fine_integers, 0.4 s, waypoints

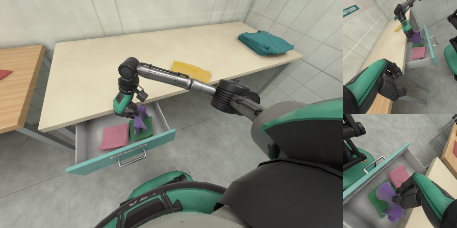R 451 -3 822, 5 -27 -96, -18 94 -28, 1, tips 22 33 126, 21 52 126, 4 45 124, -12 78 122, -28 80 109. L 418 480 951, 3 -10 -99, -46 88 -10, 35, tips 15 -22 124, 21 -72 125, 4 -72 125, -12 -72 122, -28 -75 109. Base. Head -23 49. Camera 132 -30 1265, 49 -26 -83, -39 -92 6
45099,-299,82243,-2902,30723,-4358,51,2177,3289,12578,2149,5173,12610,379,4506,12433,-1233,7790,12171,-2782,8018,10939,41787,47960,95117,-7390,30391,-1627,3525,1495,-2197,12412,2095,-7211,12511,397,-7235,12529,-1243,-7206,12155,-2752,-7467,10891,0,0,0,-3999,8486

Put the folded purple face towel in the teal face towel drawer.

44929,13858,77130,-2854,30829,-3607,0,1939,7339,10620,1879,2860,11502,474,3767,11929,-1209,7868,12172,-2787,8032,10937,41785,47949,95127,-7389,30391,-1625,3513,1484,-2206,12412,2098,-7207,12513,380,-7294,12480,-1240,-7195,12145,-2746,-7471,10888,1,-15,1,-3995,8486
